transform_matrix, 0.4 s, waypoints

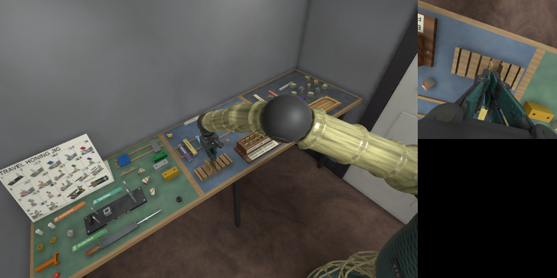R 821 -452 110, 0 0 -100, 71 70 0, 3. Base. Camera 590 233 954, 23 -67 -71, -97 -21 -11
matrix: -0.702 0.712 0.003 0.821 0.712 0.702 -0.003 -0.452 -0.004 0.000 -1.000 0.110; gripper: 0.003
base: 0.000 0.000 0.000

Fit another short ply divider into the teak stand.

matrix: -0.696 0.718 -0.001 0.795 0.718 0.696 -0.003 -0.477 -0.002 -0.003 -1.000 0.175; gripper: 0.000
